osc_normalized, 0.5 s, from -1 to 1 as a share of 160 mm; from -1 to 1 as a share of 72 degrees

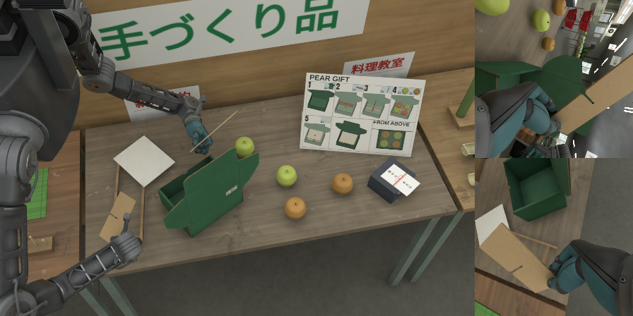R 120 -154 946, -79 36 -50, 58 18 -79, 0, tips 15 38 124, 24 51 126, 6 53 125, -10 43 56. L 361 159 1027, -10 -83 54, -63 48 62, 0, tips 15 -37 124, 24 -50 125, 6 -51 124, -10 -43 55. Base. Camera 581 -815 2349, -5 57 -82, 100 4 -4

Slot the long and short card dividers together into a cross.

[-0.026, -0.006, 0.080, -0.042, -0.227, 0.358, 1.00, 0.000, 0.000, 0.000, 0.000, 0.000, 0.000, 0.000, 0.000, 0.000, 0.000, 0.000, 0.000, 0.108, 0.041, -0.027, 0.145, -0.364, -0.102, 1.00, 0.000, 0.000, 0.000, 0.000, 0.000, 0.000, 0.000, 0.000, 0.000, 0.000, 0.000, 0.000, 0.000, 0.000, 0.000]
